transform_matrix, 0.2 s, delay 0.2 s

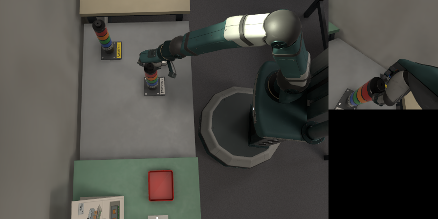R 593 -41 287, 0 0 -100, 99 -10 0, 29, tips 15 16 124, 15 78 126, 6 43 74. Base. Camera 482 402 1478, 3 -22 -98, -99 -11 0
matrix: 0.103 0.995 0.001 0.593 0.995 -0.103 -0.002 -0.041 -0.002 0.001 -1.000 0.287; gripper: 0.029; thumb: 0.015 0.016 0.124; index: 0.015 0.078 0.126; middle: 0.006 0.043 0.074
base: 0.000 0.000 0.000

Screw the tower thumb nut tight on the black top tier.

matrix: -0.125 0.992 0.027 0.594 0.978 0.127 -0.164 -0.039 -0.166 0.006 -0.986 0.288; thumb: 0.016 0.016 0.124; index: 0.015 0.078 0.125
